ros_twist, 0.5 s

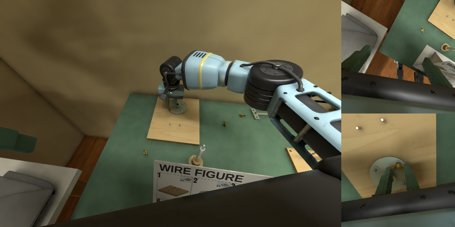R 625 -91 52, 0 0 -100, 33 95 0, 25. L 303 222 381, 25 1 -97, 0 -100 -1, 110. Base. Head -10 52. Camera 201 -13 533, 61 -11 -79, -17 -98 0

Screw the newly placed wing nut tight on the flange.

right_twist: {linear: {x: 0.001, y: 0.000, z: -0.001}, angular: {x: 0.01, y: 0.00, z: 2.16}}
right_gripper: {position: 0.025}
left_twist: {linear: {x: 0.000, y: 0.000, z: 0.000}, angular: {x: 0.00, y: 0.00, z: 0.00}}
left_gripper: {position: 0.110}
cmd_vel: {linear: {x: 0.000, y: 0.000}, angular: {z: 0.000}}
head: {pan: 0.00, tilt: 0.00}
